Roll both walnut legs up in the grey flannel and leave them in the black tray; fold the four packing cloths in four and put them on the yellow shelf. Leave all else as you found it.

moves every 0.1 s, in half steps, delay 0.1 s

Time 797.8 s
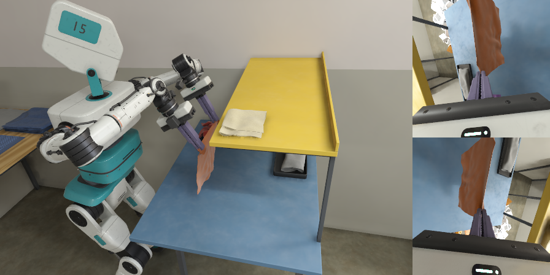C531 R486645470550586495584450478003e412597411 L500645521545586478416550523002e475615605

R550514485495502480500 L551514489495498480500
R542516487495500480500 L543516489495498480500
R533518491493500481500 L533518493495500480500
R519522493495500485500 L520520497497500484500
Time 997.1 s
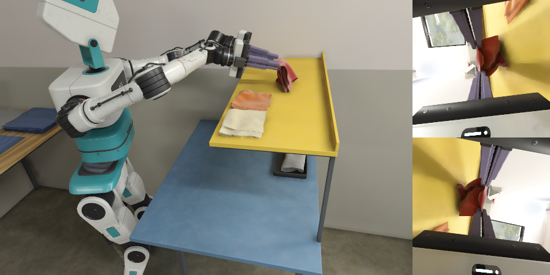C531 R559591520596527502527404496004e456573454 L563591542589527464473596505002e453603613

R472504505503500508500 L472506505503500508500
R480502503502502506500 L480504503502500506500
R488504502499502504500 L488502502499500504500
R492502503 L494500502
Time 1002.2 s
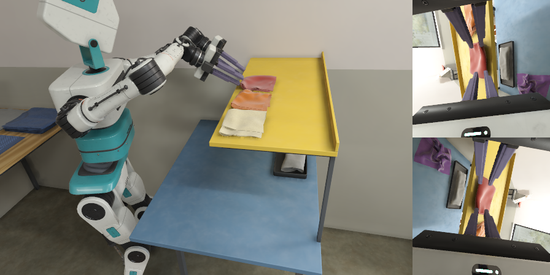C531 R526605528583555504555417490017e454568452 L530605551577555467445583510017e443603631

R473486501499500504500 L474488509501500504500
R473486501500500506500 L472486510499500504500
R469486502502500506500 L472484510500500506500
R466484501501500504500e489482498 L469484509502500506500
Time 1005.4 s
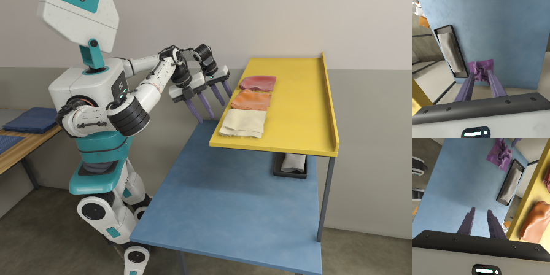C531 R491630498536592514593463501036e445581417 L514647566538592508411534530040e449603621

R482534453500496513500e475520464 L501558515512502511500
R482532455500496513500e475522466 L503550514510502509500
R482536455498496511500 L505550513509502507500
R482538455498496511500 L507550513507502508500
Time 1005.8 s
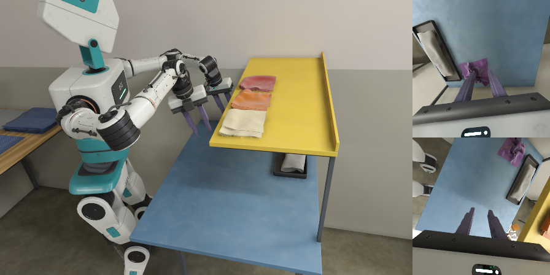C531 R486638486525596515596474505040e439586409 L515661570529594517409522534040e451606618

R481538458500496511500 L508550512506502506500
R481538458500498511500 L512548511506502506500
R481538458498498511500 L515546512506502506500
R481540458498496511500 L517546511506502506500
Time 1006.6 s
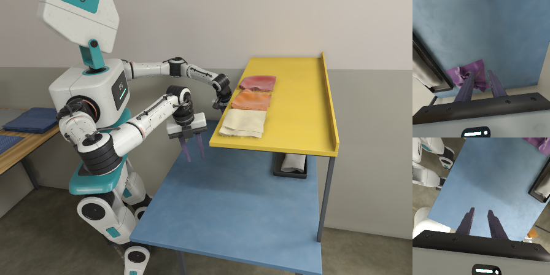C531 R478654468508599515599490510040e428596398 L520681575519595527408507539040e454614610

R485528463498496511500 L513534508505500507500
R486524465499498509500 L512532509506502506500
R488520466500498506500 L509528507
R489518468499498504500 L508524506504502501500
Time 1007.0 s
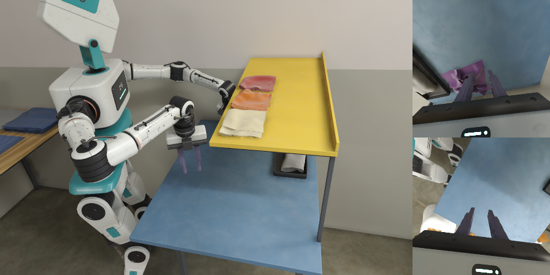C531 R475660461500599514599498513040e424598395 L523688577514594530408501539040e456617603

R489516470e476500487 L509522507
R492514471 L508522506
R494512470 L506520506
R493512473 L506520506
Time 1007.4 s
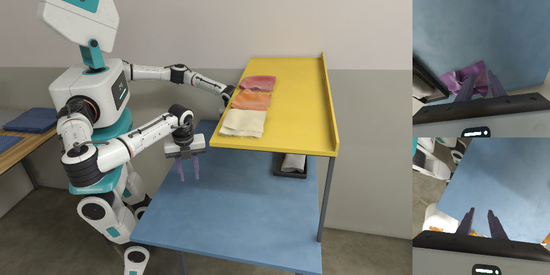C531 R473664454498599514599500514040e419599392 L525694578513594532408499540040e456619600

R494508477 L506516504502500499500
R495506479 L505512502
R495504485 L504508501
R497502491
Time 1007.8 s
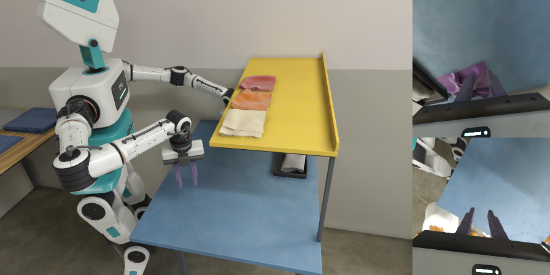C531 R471666448498599514599500514040e415600390 L526698579514593533408499540040e456621598

L501502502
R499500498
hold
hold
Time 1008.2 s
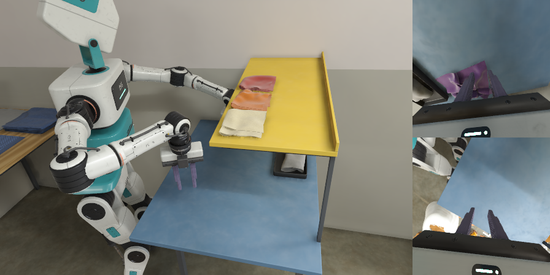C531 R471666447498599514599500514040e414601390 L526699579514593533408499540040e456621598

L500504500500498500500
L503508501
L503512503499498498500
L505514502
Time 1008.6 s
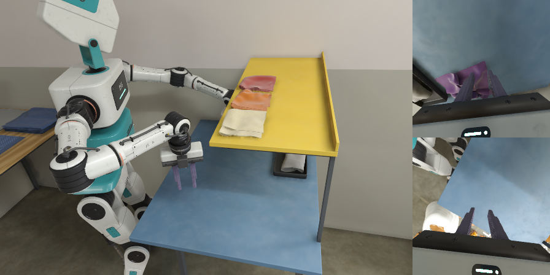C531 R471666447498599514599500514040e414601390 L527700580513593533408499539040e456621598

L505516502500498500500
L505518502500496500500
L505516502
L506514504501498497500
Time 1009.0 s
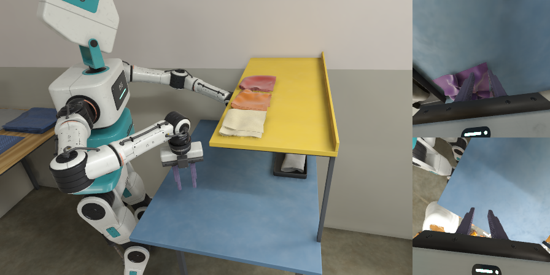C531 R471666447498599514599500514040e414601390 L528703580513593533407500537040e456623596

L503512503
L503508501500498500500
hold
hold
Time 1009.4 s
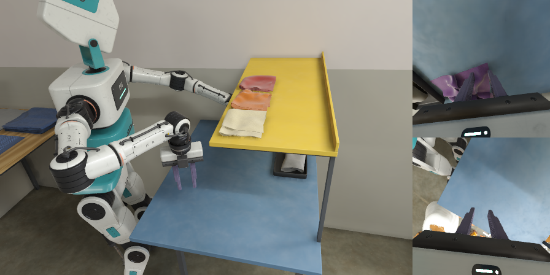C531 R471666447498599514599500514040e414601390 L528705581513593534407500536040e456624594

L500500500
hold
L500502500
L500510500
L500518500
L501522502
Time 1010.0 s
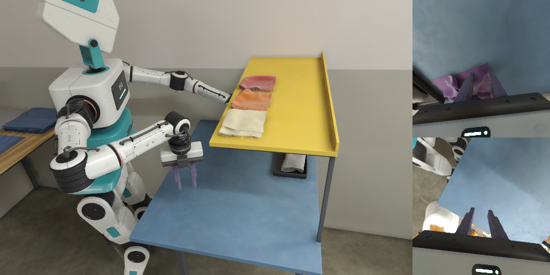C531 R471666447498599514599500514040e414601390 L528706581513593534407500536040e456625593

L501520502
L498520501
hold
L498516501
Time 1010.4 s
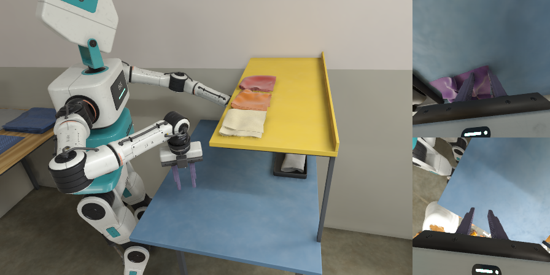C531 R470666446498599514599500514040e414600390 L529708581514593534407501536040e456626592

hold
L498514501
L498514501498500501496
L498512501
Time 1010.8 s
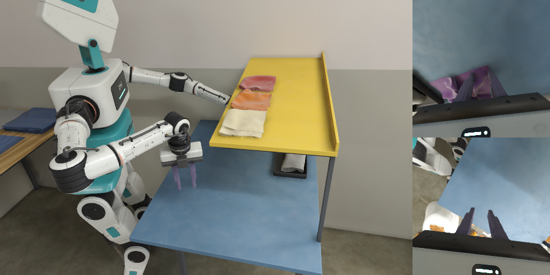C531 R470666446498599514599500514040e414601390 L529708581513593534407500536040e456626592

hold
hold
L498512501500500500495
hold
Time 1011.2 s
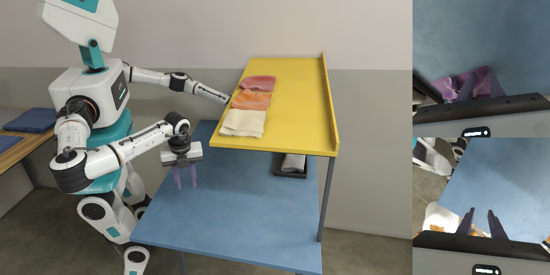C531 R470666446498599514599500514040e414601390 L529708581513593533407501536036e456626592

L498514501501500502495
hold
L498514501498500501495
L498512501
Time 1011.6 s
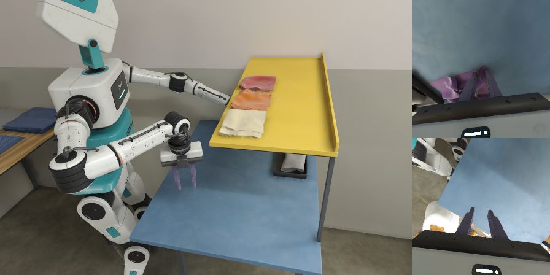C531 R470666446498599514599500514040e414601390 L529708581513593534407500536022e456626592

hold
hold
L496514501
hold
hold
hold
L496512501
hold
hold
L496514501
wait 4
L496512501
hold
hold
L496514501
hold
hold
hold
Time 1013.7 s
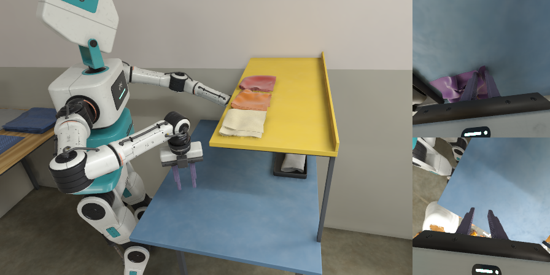C531 R470666446498599514599500514040e414601390 L529708581514593533407501536022e455626592

hold
L496512501
hold
hold
L496514501
hold
hold
hold
hold
hold
L496512501
hold
hold
L496514501
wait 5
L496512501
hold
hold
L496514501
hold
hold
hold
hold
L496512501501500502495
hold
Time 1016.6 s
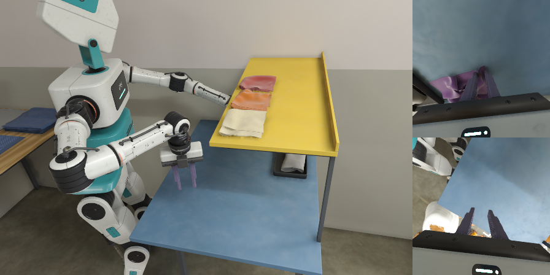C531 R470666446498599514599500514040e414601390 L529708581514593533407501536022e455626592

L498514501
hold
hold
L496512501
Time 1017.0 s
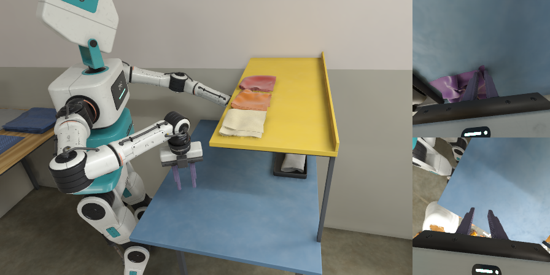C531 R470666446498599514599500514040e414601390 L529708581513593534407501536017e456626592

L496514501500500500495
hold
L496512501499500503497
hold
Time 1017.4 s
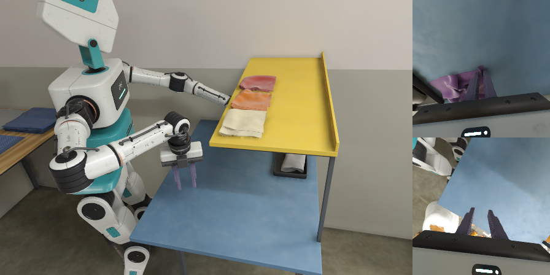C531 R470666446498599514599500514040e414601390 L529708581514593534407501536010e455626592

L498514501501500502495
L498514501500500500495
L496514501
hold
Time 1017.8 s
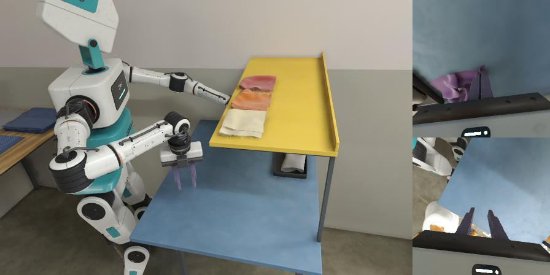C531 R470666446498599514599500514040e414601390 L529708581514593534407501536003e456626592

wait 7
L496516501
hold
L496514501
hold
hold
hold
hold
L496516501
hold
L496514501
hold
hold
hold
hold
L496516501
hold
L496514501
hold
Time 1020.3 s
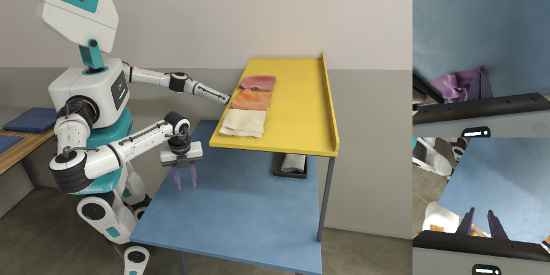C531 R470666446498599514599500514040e414601390 L529708581514593534407501536003e455626592

hold
hold
L496516501
hold
L496514501
hold
hold
hold
L496516501
hold
L496514501
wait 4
L496516501
hold
L496514501
hold
hold
hold
L496516501
hold
L496514501
hold
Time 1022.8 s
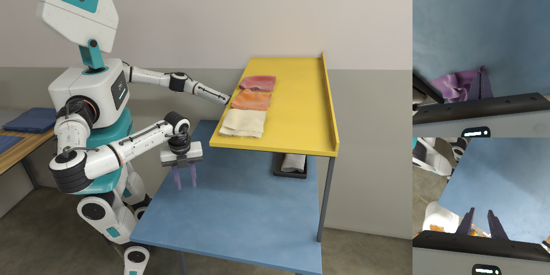C531 R470666446498599514599500514040e414601390 L529708581514593534407501536003e455626592

hold
L498506501
L496510501
hold
L496506499
L495500498
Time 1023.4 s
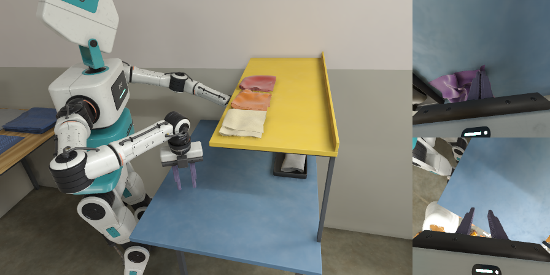C531 R470666446498599514599500514040e414601390 L529708581514593534407501536003e455626593

L494496496
L494492494499500503500
L492490490499498503500
L486492484499496503500
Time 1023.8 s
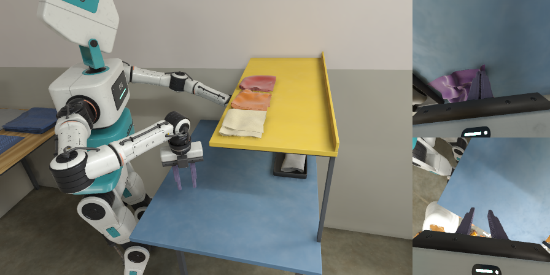C531 R471666447498599514599500514040e414601390 L528707580513593533407500536003e455626593

L479494476498496501500
L476494473496496501500
L472496469497496503500
L471498466497494503500
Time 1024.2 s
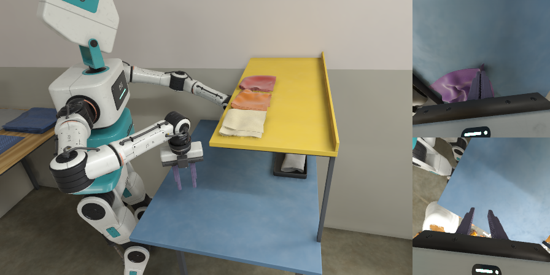C531 R471666447498599514599500514040e414601390 L523705575511594532406500533003e455625595

L470498464
L470498464496494501500
L470500464496492501500
L472502461496490501500
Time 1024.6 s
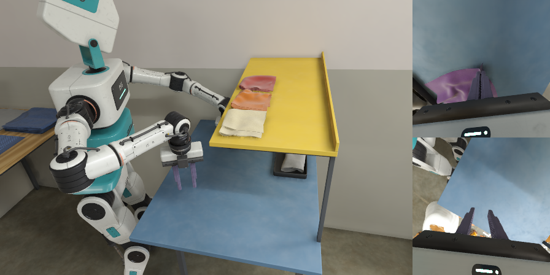C531 R471666447498599514599500514040e414601390 L517705567509595530404500528003e455626595

L470500456494492502500
L469500454494492502500
L469500454496492501500
L468500450496492501500
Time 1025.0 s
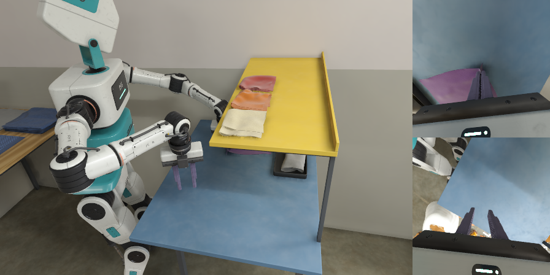C531 R471666447498599514599500514040e414601390 L511705559506596528403500523003e455628593

L467500448496490501500e502502480
L465502449496490501500e503500478
L467500448496492501500
L464500447494492502500
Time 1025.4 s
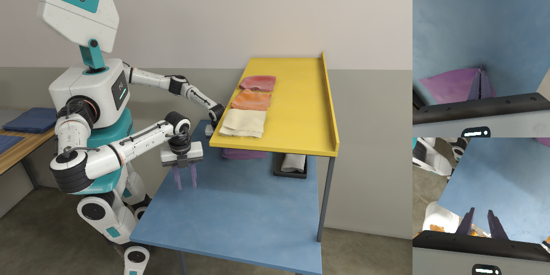C531 R471666447498599514599500514040e414601390 L504705548504597525401500516003e455629589

L464500447494492502500
L467500448496492501500
L467500448496492501500
L465502449494492502500
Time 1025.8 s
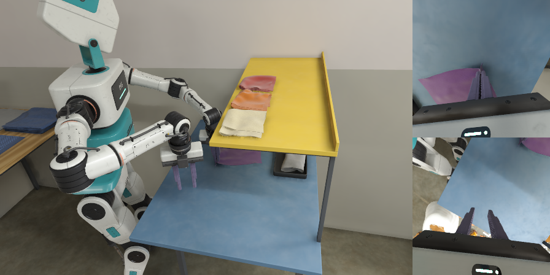C531 R471666447498599514599500514040e414601390 L495705534501598522400499510002e455630584

L466502451494492502500
L468500452494492500500
L468500450494492500500
L465502449494492500500
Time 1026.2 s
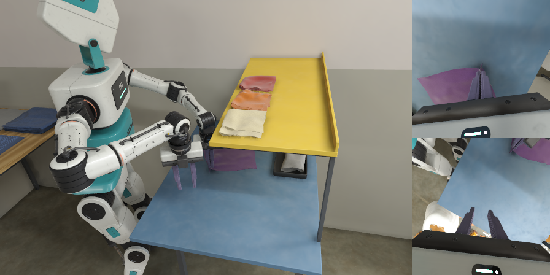C531 R471666447498599514599500514040e414601390 L488705524500598518400499504002e454633579

L465502449492494501500
L465500449492494501500
L465500449492492501500
L468502450494492500500
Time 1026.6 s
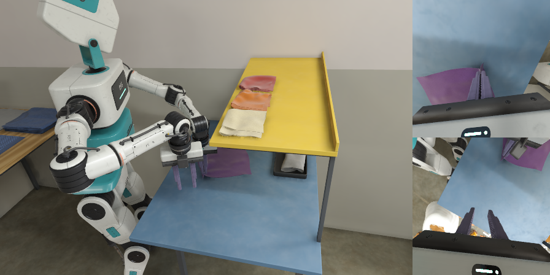C531 R471666447498599514599500514040e414601390 L480705512499599512400499499002e452635574

L469502454493494498500
L470502457491494499500
L473500459492494501500
L473500459494494500500e495500480
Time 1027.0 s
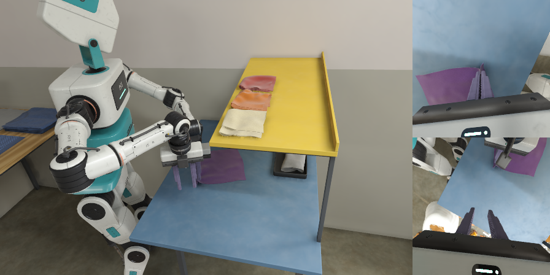C531 R471666447498599514599500514040e414601390 L474705503499600507400499493002e450637570

L474502462494494500500
L475502464494496500500
L478504467496496499500
L479504471496496499500
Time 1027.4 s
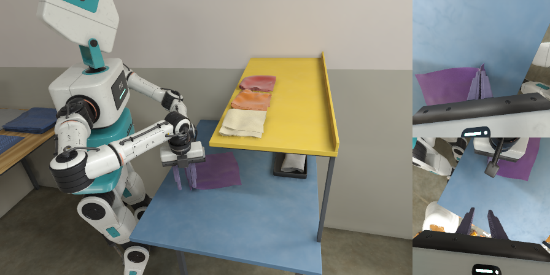C531 R471666447498599514599500514040e414600390 L468706494499600502401499490002e449638566

L483502474496498499500
L488502483496498499500
L492502488
hold
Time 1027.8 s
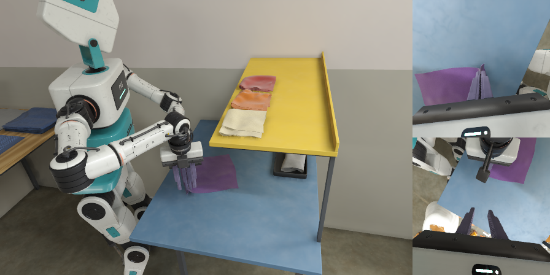C531 R471666447498599514599500514040e414600390 L465706490499600499401499488002e448639563

hold
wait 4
L501502502
hold
hold
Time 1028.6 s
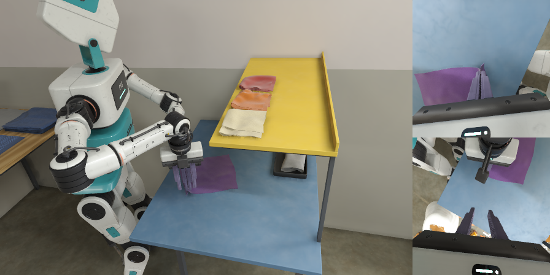C531 R471666447498599514599500514040e414600390 L464706489499600499401499488002e447640563

hold
L499498498500500500523
L501496497
hold
L500498500499498498500
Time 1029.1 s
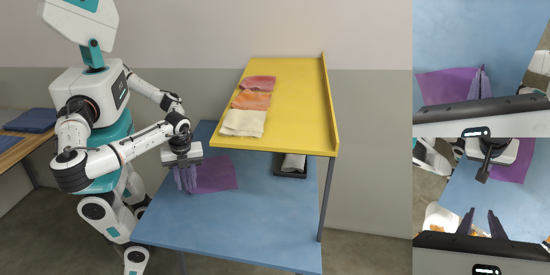C531 R471666447498599514599500514040e414600390 L465706489499600499401499488002e447640562

R500502500 L500494500501498497500
R500502500500502500500 L503490501
R502502499 L502482499
L501478502
